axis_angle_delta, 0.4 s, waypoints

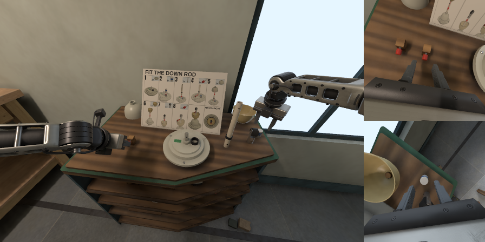R 593 -343 96, 12 -12 -99, -72 -70 0, 50. L 458 263 81, 60 -4 -80, -7 -100 0, 40. Base. Head 3 38. Camera 126 5 465, 79 4 -62, 5 -100 0

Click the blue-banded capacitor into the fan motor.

right position: 0.5 -0.5 -4.8; rotation: -0.67 -0.73 0.14 0.4
left position: 0.0 0.0 0.1; rotation: -0.64 -0.31 0.71 0.1
base: 0.0 0.0 0.0
head: -0.1 0.0
